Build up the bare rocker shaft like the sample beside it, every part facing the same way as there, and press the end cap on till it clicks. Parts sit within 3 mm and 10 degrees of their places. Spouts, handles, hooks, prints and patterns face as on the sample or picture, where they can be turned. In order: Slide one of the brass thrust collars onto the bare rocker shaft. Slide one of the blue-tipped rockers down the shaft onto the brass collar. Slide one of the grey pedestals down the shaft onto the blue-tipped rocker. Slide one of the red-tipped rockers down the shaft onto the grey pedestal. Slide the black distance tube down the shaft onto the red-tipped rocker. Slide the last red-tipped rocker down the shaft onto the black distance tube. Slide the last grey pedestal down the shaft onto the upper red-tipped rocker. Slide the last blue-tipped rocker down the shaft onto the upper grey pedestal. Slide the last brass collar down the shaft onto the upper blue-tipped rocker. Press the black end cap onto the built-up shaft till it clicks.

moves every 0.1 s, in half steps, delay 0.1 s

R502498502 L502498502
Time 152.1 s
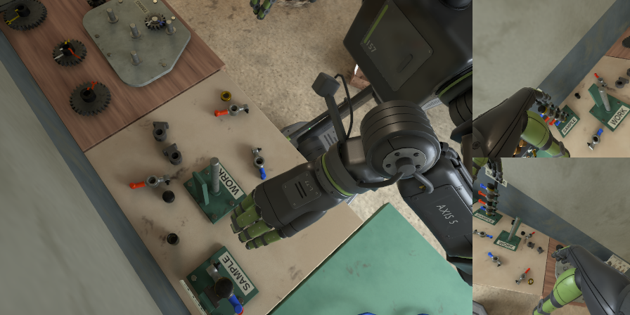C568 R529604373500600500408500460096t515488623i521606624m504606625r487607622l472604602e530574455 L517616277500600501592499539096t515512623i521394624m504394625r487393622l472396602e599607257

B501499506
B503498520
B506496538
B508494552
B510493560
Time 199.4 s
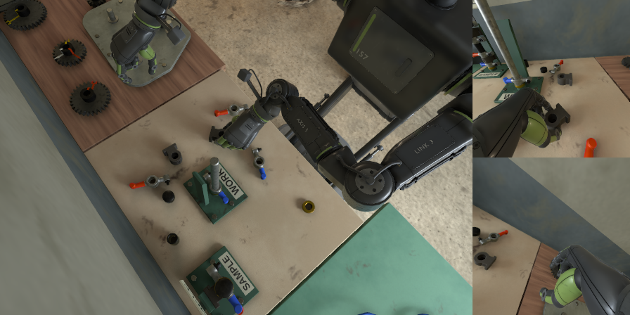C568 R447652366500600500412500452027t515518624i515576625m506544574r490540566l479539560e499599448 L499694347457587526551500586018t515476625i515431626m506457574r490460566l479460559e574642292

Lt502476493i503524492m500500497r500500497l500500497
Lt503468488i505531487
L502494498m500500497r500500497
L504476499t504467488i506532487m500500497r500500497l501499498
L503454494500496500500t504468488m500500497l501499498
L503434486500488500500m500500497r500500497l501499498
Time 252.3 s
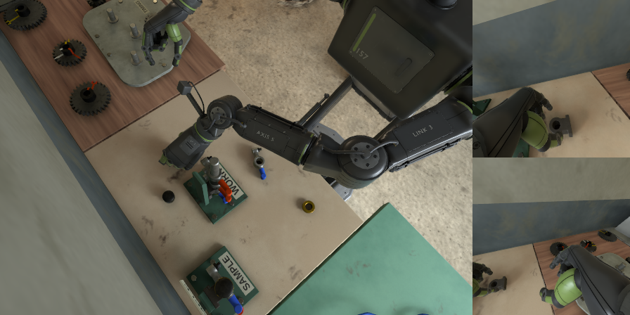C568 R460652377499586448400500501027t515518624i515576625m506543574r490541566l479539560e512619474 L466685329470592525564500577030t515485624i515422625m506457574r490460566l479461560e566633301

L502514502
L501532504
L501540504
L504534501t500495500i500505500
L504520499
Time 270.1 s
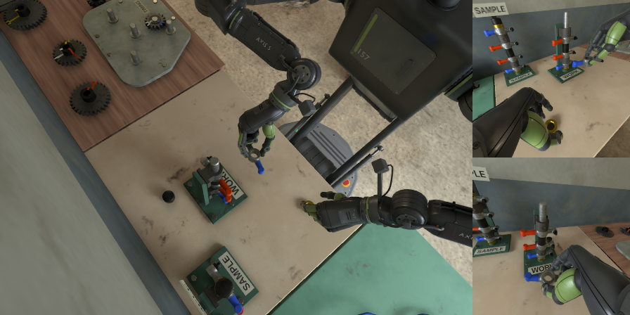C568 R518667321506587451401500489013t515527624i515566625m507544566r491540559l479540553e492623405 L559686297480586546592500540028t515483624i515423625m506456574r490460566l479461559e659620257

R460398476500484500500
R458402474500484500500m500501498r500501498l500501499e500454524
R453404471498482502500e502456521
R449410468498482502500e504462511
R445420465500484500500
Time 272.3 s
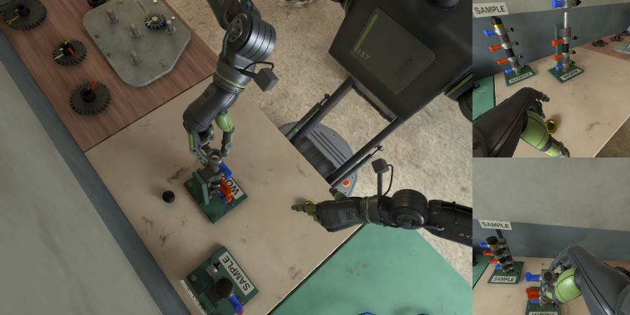C568 R495633305517587453406500465013t515527624i515566625m507545563r490543556l478542551e492608410 L559686297480586546592500540071t515511623i515395624m506456574r490460566l479461559e659620257

Lt499490502i499505502
R502500502502504502500 Lt500483501i500511502
R502506502501508504500 Lt500487501i500511501
R502512502 Lt501491500i500509500
R502520502
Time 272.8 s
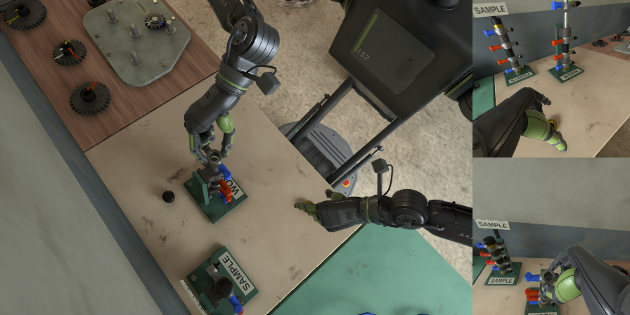C568 R495634305514587453405498468013t515527624i515566625m507545563r490543556l478542551e492607410 L559686297480586546592500540051t515497627i515407627m506456574r490460566l479461559e659620257

R499532504 Lt500500497i500508490
R499542504e498518502 Lt500496494i500510485
R501542504t503514497e497516504 Lt501490486i501511483
R502534502500500500500t502510498i501490498 Lt500489484i500503493
R502520502t500503499i500497499 Lt499496491i500503496
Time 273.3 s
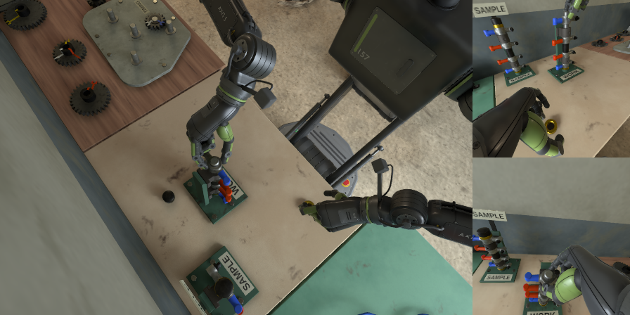C568 R495644305514587454405498468013t515527624i515566625m507545563r490543556l478542551e492611410 L559686297480586546592500540034t516488616i516421610m506456574r490460566l479461559e659620257

R500506502t499499500i500501500 Lt499498495i499499500
Rt499497500i500503500 Lt499499501i500503499m500500499
Rt500495500i501505500 Lt500498497i500501499m500500501
Rt500494500i500506500m500499505r500499502l501498502 Lt500499500i500503498m500500499
R502500502m500498507r500498506l501497503 Lt501496499i501504498m500500497r500500498l500500498
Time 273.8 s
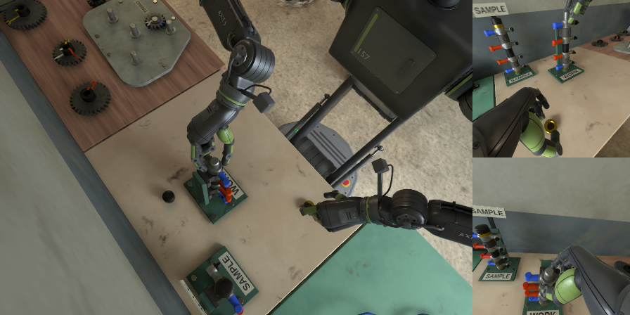C568 R494646305514587454405498468020t515523624i515570625m507545563r490543556l478542551e492613410 L559686297480586546592500540029t515484608i516423608m506456574r490460566l479461559e659620257

R502496502m500498508r500499504l500499504 L500500502t501500499i500499500m499500500r499500500l500500501
R501478504m499500506r500499503l500499503 L496520497m500500501r500500501
R499458508m499501504r500500502 L495542495r500500501
R493456527l500500502 L495548495t500500499
R487464546m500500502r500500502l500500502 L497544495498500500500
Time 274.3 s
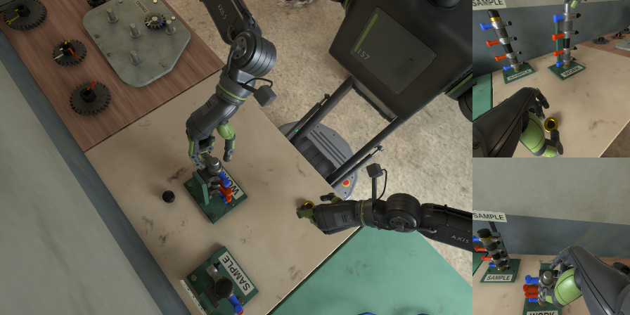C568 R494642305514587454405498468024t515520624i515574625m506543572r490541562l478539556e492611410 L558690296480586546592500540029t516483607i516423608m506456574r490460566l478461560e657622257

R485474548m500500501r500500502 L498536500
R489482537r500500502l501500502 L500528502t500495500i500505500
R494492521r500500502 L502518502
R499496508l501500502 L502508500i501505500
Rr500499501l500500501 Lt501498500i501505500
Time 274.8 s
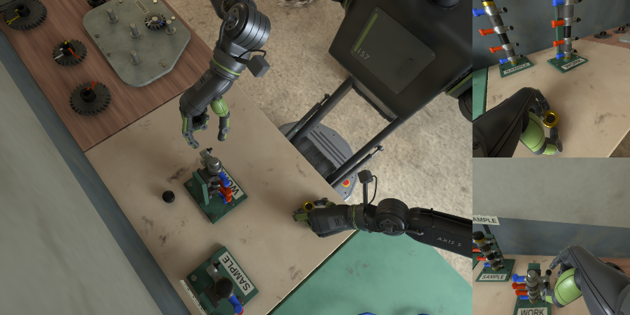C568 R491636315514587454405498468024t515520624i515574625m506543574r490541565l479539558e491610419 L558700295480587546592500540023t516480607i516426608m506456574r490460566l478461560e655627256

Lt500498500i501505500
Li501505500
Lt498503500i500505500
Li500505500
Lt499499500i500501500
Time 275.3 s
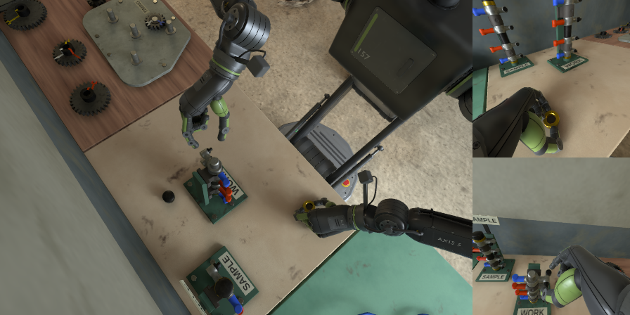C568 R491636315514587454405498468024t515520624i515574625m506543574r490540566l479539559e491610419 L558700295480587546592500540019t517479606i517434608m506456574r490460566l478461560e655627256

Lt500494499i500502498m500500498r500499498l501500498
Lt500490498i501504497m500500497r500500497
R498498502500498500500t500498500i500502500 L500496502i501506497m500500497r500500497l501500497
R479504502502492500500e501498508 L498478502t500494499m500500497r500500497
R459512503504484501500 L493456505500498502500t500496499i501506498m500500497r500500497l501500497
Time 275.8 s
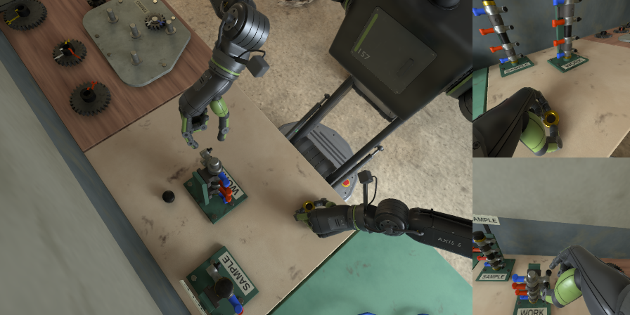C568 R491636314515588454406499467026t515519624i515575625m506543574r490540566l479539559e491610419 L558700295481587546592500540016t517476606i517433607m506456571r490460563l479461557e655627256

R440520505506474501500 L476442508500490502500t500499499i501504499m500500497r500500497
R428526505506466501500 L457434510500482500500t499499499m500500497r500500497l500500498e469484492
R424534502506464503500 L443430514500476500500t499498498m500500497r500500497l500500498e447484490
R431542499505464505500 L432428516500472500500t499497499i500505498m500500497l500500498e427482490
R440548495505464505500 L428426515500470500500t500496498i501506497m500500497r500499498l500499498
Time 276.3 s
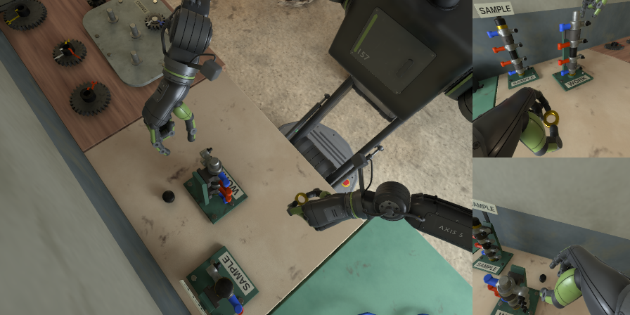C568 R473644315524590465418500443027t515518624i515576625m506543574r490540566l479539559e491614422 L547684297474587542585500553016t517476606i518433608m506456566r490460559l479460554e649623255

R446556494505464505500 L430426515500468500500t500495498i501507497l500499498
R452562493505466505500 L432426516500468500500i501508497m500499498
R459564492503466505500 L430426515498470502500r499499499l500499499
R461564493503466507500 L430426515498470502500l500499499e403454521
R465560491503468507500 L430428515500470500500r500499499
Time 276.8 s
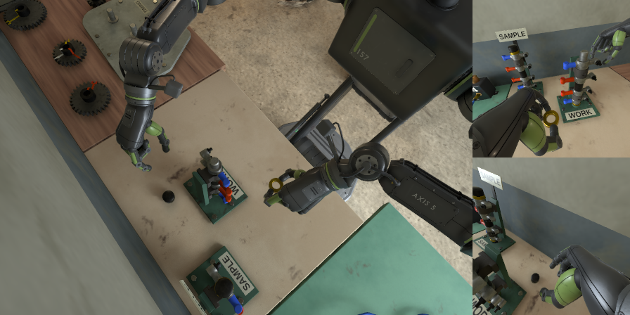C568 R459660313531592478441500420027t515518624i515576625m506543574r490540566l479539559e491623414 L527664300463587533567500575016t518475607i517433608m506455563r490459557l478459552e625616255

R475546493503476507500 L430428515500470500500
R484530497501482504500 L430426515500470500500r500498499
R492514501 L432426516500470502500
L432426516500470502500e421458552
L432436516500472500500e424460559
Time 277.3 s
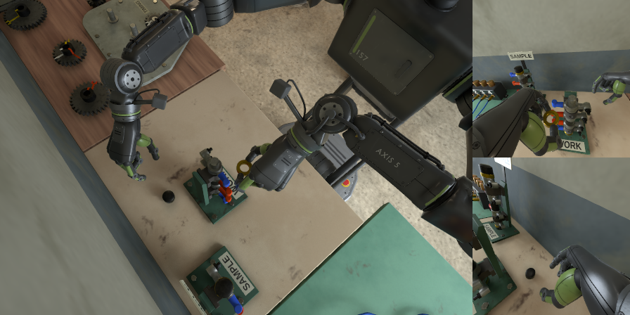C568 R454670312531594484455500411027t515518624i515576625m506543574r490540566l479539559e493629403 L507645304455587522543500590016t518475607i517433608m506455563r490457556l478458551e601604265

L436450515500476500500e432470559
L451482509500484502500
L467506504
L486512499
hold
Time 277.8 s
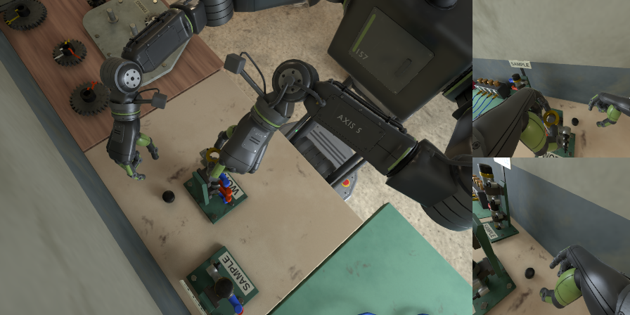C568 R453670312531594484455500411027t515518624i515576625m506543574r490540566l479539559e493629403 L493639307452587515529500596016t518475607i517433608m506455563r490457556l478458551e586598278

L504498499
hold
hold
hold
R504498499 L504498499
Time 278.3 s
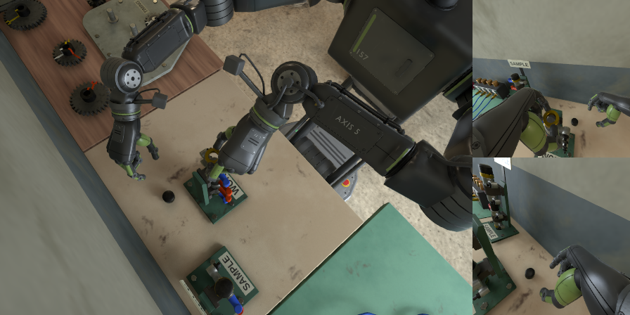C568 R454670312531594484455500411027t515518624i515576625m506543574r490540566l479539559e493629403 L493640307452586515529500596016t518475607i517433608m506455563r490457556l478458551e586599278

R505496497 L507498497
R504496499
hold
hold
L504504499
L505510495
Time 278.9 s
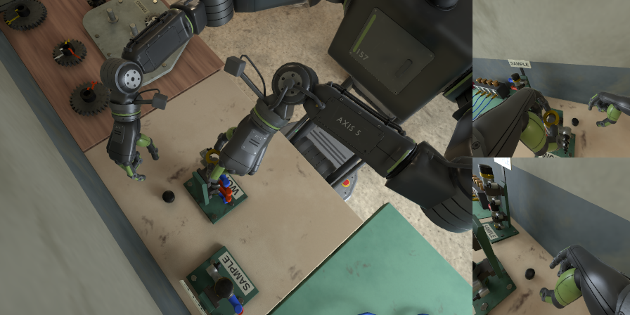C568 R454670312531594484455500411027t515518624i515576625m506543574r490540566l479539559e493629403 L493640306452586515529500596016t518475607i517433608m506455563r490457556l478458551e586599277

L505512495
L504512499
L502514500t498497498i501505498
L502518500t499500499i501503499
L504520499m500500501r500501501l500500501
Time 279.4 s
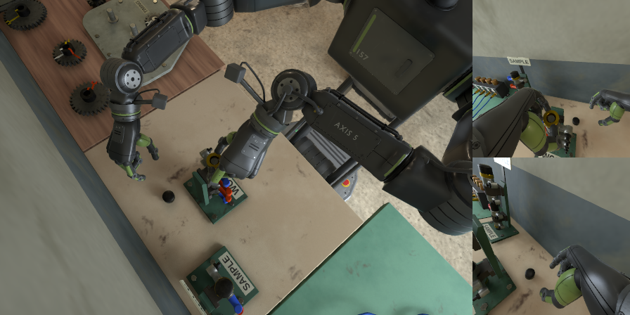C568 R454670312531594484455500411027t515518624i515576625m506543574r490540566l479539559e493629403 L494643306452586515529500596016t518475607i517433608m506455563r490457556l478458551e586601277

L504518499
L502510498t500499500i500501500r499500500
L502504500t500501500i499499500m500500499r500499499l500500499
Lt500503500i499496500m500500499
Lt499505501i499495500
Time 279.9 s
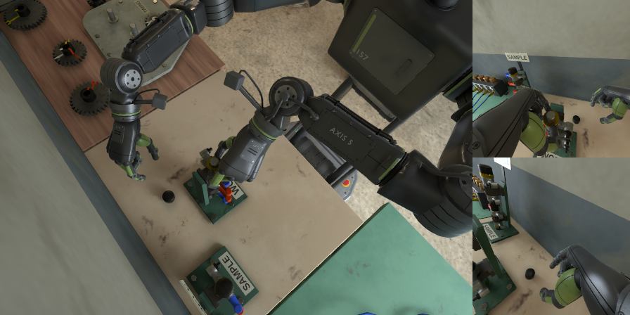C568 R454670312531594484455500411027t515518624i515576625m506543574r490540566l479539559e493629403 L493648305452586515529500596017t517476607i518433608m506455564r490457557l478458552e586604276

Lt499507500i499492499m500501505r500501502l501502503
Lt499503500i499495500m500502507r500502506l501502505
Lm500501508r500502504
R512504492 L513490496m500500506r500503504
R525518476 L532472492m500500504r500502504l500500502e521482488
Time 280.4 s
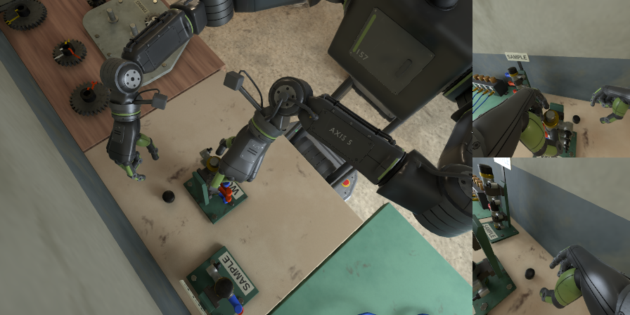C568 R454670312531594484455500411027t515518624i515576625m506543574r490540566l479539559e493629403 L493648305452586515529500596026t516482607i516424608m506457570r490459560l478461555e586604276

R538534458502500502500 L551474477500506500500m500500503e544482470
R547546446 L561502454500516500500l500500502e571508446
R541552453 L561536434500528500500r500500502e589532435
R526548470500500500500 L550558426500534500500r500499501l501500502e597544439
R510536490 L542564428500536500500r500499501e595546450
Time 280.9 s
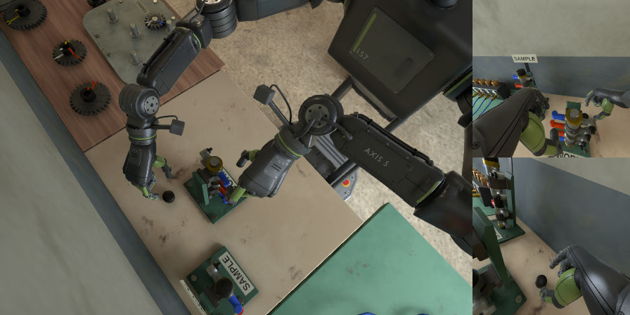C568 R462680301530594485455500411027t515518624i515576625m506543574r490540566l479539559e495633397 L505648297454586520540500592026t516482607i516424608m506457574r490461565l478461558e601604265

R504516499 L536564436500536500500r500499501
L533554445500530500500l500500501
L524538458500522500500
R501498504 L515524472500514500500
L508510487500506500500
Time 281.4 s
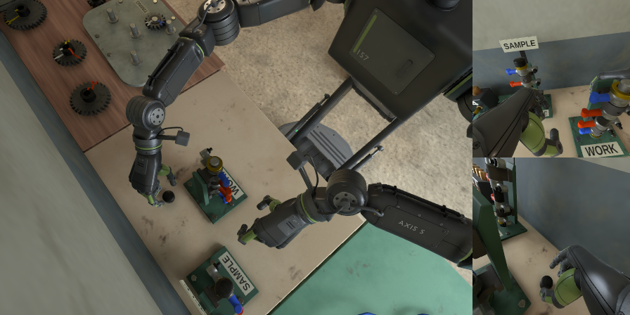C568 R463685300530594485455500411027t515518624i515576625m506543574r490540566l479539559e496636395 L515663280461586532564500577026t516482607i516424608m506457574r490460566l479461559e622614256

hold
hold
hold
hold
L499496504
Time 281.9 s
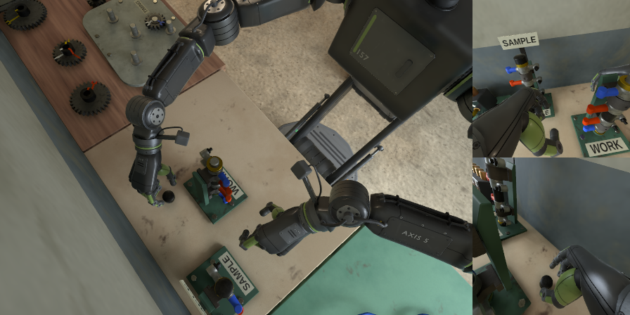C568 R463685300530594485455500411027t515518624i515576625m506543574r490540566l479539559e496636395 L516665279462586533566500575026t516482607i516424608m506457574r490460566l479461560e624615256

L499496506
hold
hold
hold
R500510502
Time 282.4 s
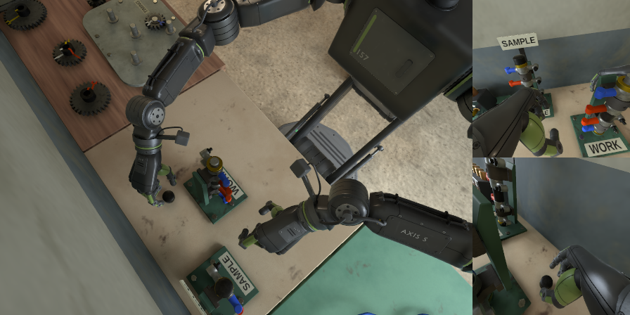C568 R463685300530594485455500411027t515518624i515576625m506543574r490540566l479539559e496636395 L515665279462586533566500575026t516482607i516424608m506457574r490460566l479461560e623615256

R496522501
R498528502
R500524502
R502522502
R502518502t500505500i500495500
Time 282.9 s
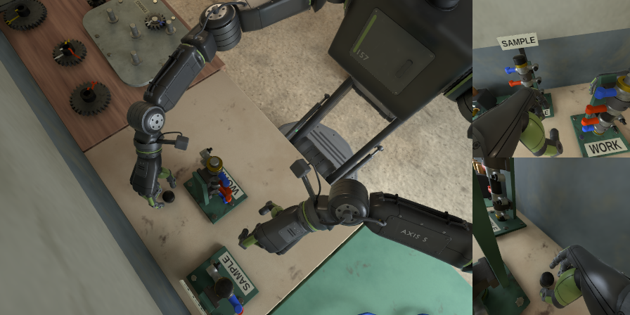C568 R462692300530594485455500411027t515518624i515576625m506543574r490540566l479539559e497639394 L515665279462586533566500575026t516482607i516424608m506457574r490460566l479461560e623615256

R502512502
hold
Rt500504500i500495500
Rt500503500
Rt500503500i500495500
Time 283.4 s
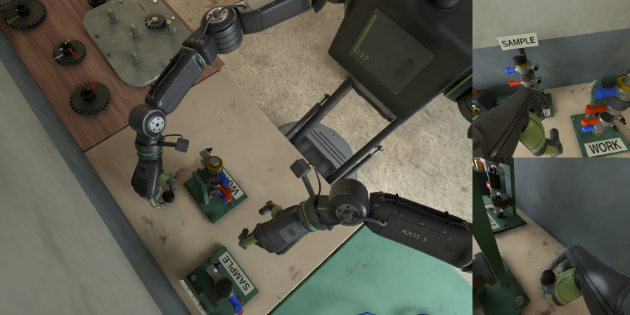C568 R462694300530594485455500411019t515523624i515570625m506543574r490540566l479539559e498640393 L515665279462586533566500575026t516482607i516424608m506457574r490460566l479461560e623615256

Rt500504500i500495500
Rt500501500i500498500
Rt501506498i501493498m500500499r500500499l500500499
Rt501512497i501488497m500500497r500500497l501500497
Rt501514496i501486496
Rt501514497m500500497r500500497
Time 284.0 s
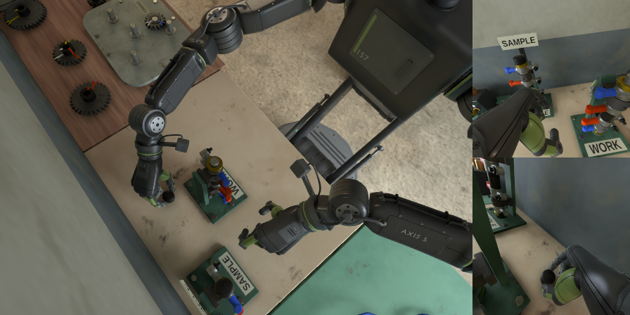C568 R462694300530594485455500411015t515525624i515567625m506543572r490540564l479539558e498640393 L515665279462586533566500575026t516482607i516424608m506457574r490460566l479461560e623615256

Rt501514497i502487497m500500497r500500497l501500497
Rm500500497
R503496505m500500497r500500497
Rm500500497r500500497l500500498
hold
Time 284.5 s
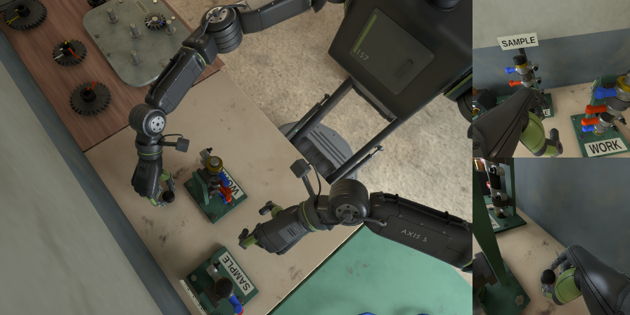C568 R462694300530594485455500411015t514526624i515567625m506543568r491540560l480539554e498640393 L515665279462586533566500575026t516482607i516424608m506457574r490460566l479461560e623615256

Rt502514497m500500497r499501498l500501498
hold
R504486503
R504466503i502487496m500501498r500501499l500501499e493478503
R507442507500506500500
